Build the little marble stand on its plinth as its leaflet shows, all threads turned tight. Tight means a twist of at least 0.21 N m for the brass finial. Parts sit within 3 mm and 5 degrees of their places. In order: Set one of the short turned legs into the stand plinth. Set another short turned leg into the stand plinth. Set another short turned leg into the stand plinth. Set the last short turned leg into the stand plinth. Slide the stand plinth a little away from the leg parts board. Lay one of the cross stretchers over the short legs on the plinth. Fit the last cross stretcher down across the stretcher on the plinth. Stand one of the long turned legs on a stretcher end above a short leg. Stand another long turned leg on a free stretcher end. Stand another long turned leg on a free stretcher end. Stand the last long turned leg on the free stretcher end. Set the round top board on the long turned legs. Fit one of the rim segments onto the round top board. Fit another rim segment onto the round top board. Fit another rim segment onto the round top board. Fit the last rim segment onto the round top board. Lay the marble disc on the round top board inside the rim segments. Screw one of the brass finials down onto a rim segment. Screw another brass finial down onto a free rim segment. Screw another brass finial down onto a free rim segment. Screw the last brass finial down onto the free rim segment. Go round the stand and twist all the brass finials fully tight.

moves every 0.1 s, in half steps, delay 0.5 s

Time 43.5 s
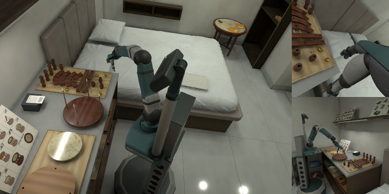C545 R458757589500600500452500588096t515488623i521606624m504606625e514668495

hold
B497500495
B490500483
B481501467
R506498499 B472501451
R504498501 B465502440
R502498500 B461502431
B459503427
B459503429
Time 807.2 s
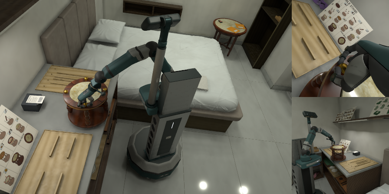C545 R430757476501600496407500463002t522534605i522559607m507545563e528672528

R504498497t494489501i495510498m500498507
R503500494t494495500i494506499m500499507
R501500496t497500500i497500501m500500505
hold
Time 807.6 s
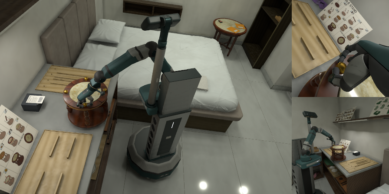C545 R429757477502600495407500464012t523528606i523566609m507545563e528672529

R500500500502496502500t500502500i500498501
R498500498513482506500
R495500497522466511500
R495498497526458515500m500500501
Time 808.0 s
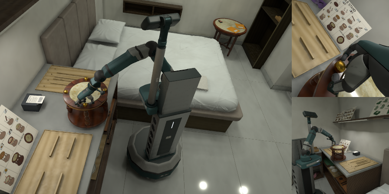C545 R429757477502600495407500464026t517519607i517575607m507543571e528672528

R500498498526456517500
R502498500525458519500
R502498500523460521500
R500498500521462523500
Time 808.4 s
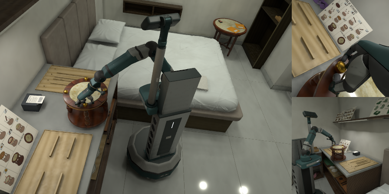C545 R429757477499600501410500456023t517521606i517573608m507544574e527672528

R502500500522464525500
R502500500520466526500
R502500500518470528500
R502500500516472528500
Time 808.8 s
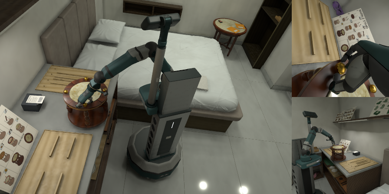C545 R428757477484597517428500431022t517521606i517573608m507543574e528672527

R502500500514476526500t500505500i500495500
R502500500508486517500
Ri500495500
Ri501495500
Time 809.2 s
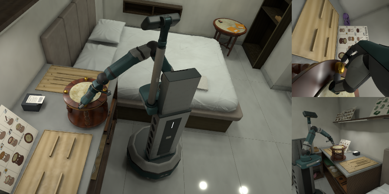C545 R427757477461589524448500415022t517521606i517573608m507543574e531670528

Rt500497500i501495500
Ri501495500
R500500498i500495500
Rt500503499i500498499
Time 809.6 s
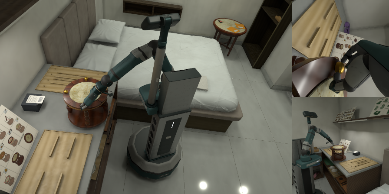C545 R427756477445580524461500408017t517525606i517569608m507543574e533669528

Rt501508498i501494497m500500497
Rt501513496i502490494
Rt501512496i502489494m500500497
Rt501513496i502487494m500500497
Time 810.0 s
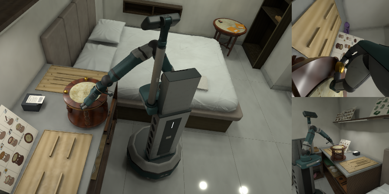C545 R427756477445580524460500408016t517523607i518564608m507543574e533669528

Rt501513495m500500497
Rm500500497
Ri503486493m500500497
hold
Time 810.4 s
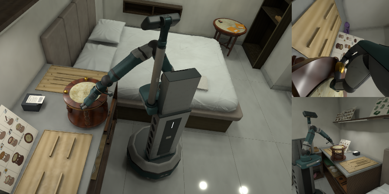C545 R427756477445580524460500408012t517526606i518563608m507544572e533669528

R498500498495506493500m500500497
R498500498492514483500
R498502500491518479500m500500497
R498502500489518479500
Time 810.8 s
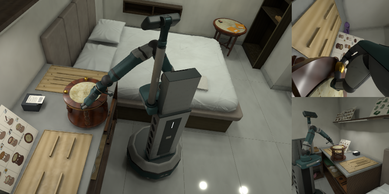C545 R427756477445580524460500408012t517527607i518563608m507544568e533669528

R498502500489520479500
R498502500487522480500m500501499
R498502500487524482500
R498502502485524482500
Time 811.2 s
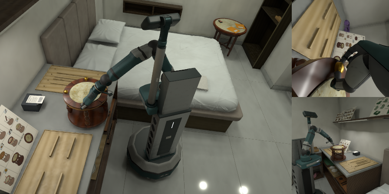C545 R427756477454586524453500412012t516527608i519563608m507544565e532670528

R498502502485526482500
R498502502485528482500t505513493i501487494
R498502502483530482500
R499500504484530484500
